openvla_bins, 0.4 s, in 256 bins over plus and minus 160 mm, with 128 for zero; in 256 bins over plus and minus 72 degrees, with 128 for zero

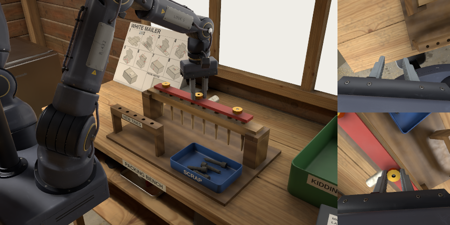R 99 -58 1084, 4 87 49, -97 15 -19, 27. L -234 -195 1180, 4 87 48, 39 43 -81, 40. Base. Camera 1492, -4 -87 -48

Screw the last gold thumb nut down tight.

128 128 128 130 188 162 90 128 128 128 128 128 128 93 128 128 128
